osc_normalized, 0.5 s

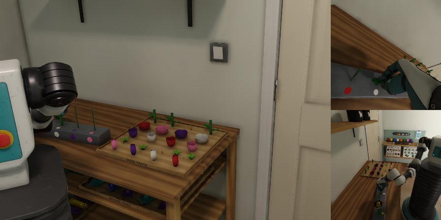R 634 -207 112, 0 0 -100, 41 -91 0, 3, tips 15 37 124, 24 54 125, 6 56 125, -10 41 61, -22 40 55. Base. Camera -948 -135 693, 87 -32 -37, -36 -93 -5

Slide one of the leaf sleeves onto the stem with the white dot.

[0.004, -0.002, -0.030, 0.000, 0.000, 0.000, 0.48, 0.000, -0.091, 0.008, 0.009, 0.099, 0.007, 0.001, 0.086, 0.007, 0.001, -0.001, 0.010, -0.002, 0.000, 0.010, 0.000, 0.000, 0.000]
